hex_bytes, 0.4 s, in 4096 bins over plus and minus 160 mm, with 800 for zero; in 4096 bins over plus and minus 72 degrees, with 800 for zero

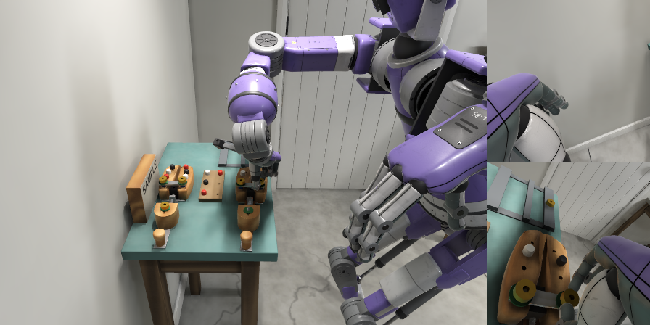R 49 520 736, 0 100 0, 43 0 90, 8, tips 18 31 107, 18 62 108, 7 45 63, -10 43 56. L 172 241 266, 0 100 0, 99 0 17, 96, tips 15 12 123, 21 -106 124, 4 -106 125, -13 -107 122. Base. Camera 573, 0 52 85, 100 0 0

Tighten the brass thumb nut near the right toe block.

8048197FC7FE80049DD7B8007C47F67FD83F7F9800800800800800800800800800800800800000800800800800800800800800800800800800800800800
